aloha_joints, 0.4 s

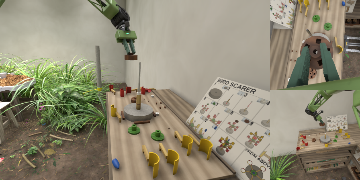R joints -4 31 92 -40 69 117, 853 -93 362, -4 -61 -79, -100 7 0, 23. Torso joints 591. Base. Camera 433 -738 413, 54 78 -32, 83 -56 3
[-0.067, 0.535, 1.601, -0.702, 1.209, 2.037, 0.22, 0.591, 0.000, 0.000, 0.000]

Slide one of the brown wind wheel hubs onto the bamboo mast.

[0.015, 0.524, 1.613, -0.759, 1.107, 1.918, 0.00, 0.591, 0.000, 0.000, 0.000]
